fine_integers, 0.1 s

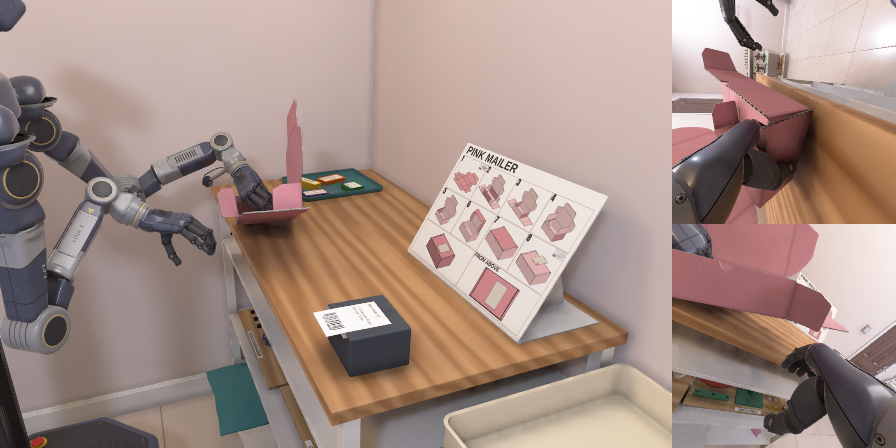R 397 -68 887, 36 -12 -93, 88 -29 37, 73, tips 15 3 124, 21 90 126, 4 90 126, -13 91 122, -27 93 108. L 629 155 879, 64 -22 -74, 30 95 -3, 2, tips 20 -41 123, 21 -62 125, 1 -54 120, -13 -45 112, -21 -39 98. Base. Camera 300 -1234 1419, 33 86 -38, 93 -36 0
39711,-6838,88696,22821,16458,3224,7262,1478,261,12414,2084,8999,12551,400,9047,12561,-1280,9116,12161,-2736,9289,10787,62899,15530,87939,3547,23831,-1739,173,2031,-4082,12345,2136,-6158,12513,135,-5352,12003,-1313,-4542,11217,-2109,-3862,9759,0,0,0

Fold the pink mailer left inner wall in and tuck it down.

42363,-7687,88948,22808,16475,3225,7264,1461,263,12415,2074,9026,12549,403,9065,12563,-1293,9165,12137,-2731,9309,10804,62902,15480,87490,3500,23904,-1713,0,2170,-7218,10617,2110,-5038,12144,443,-4334,11389,-913,-3742,10617,-1998,-4015,9799,-3,2,0
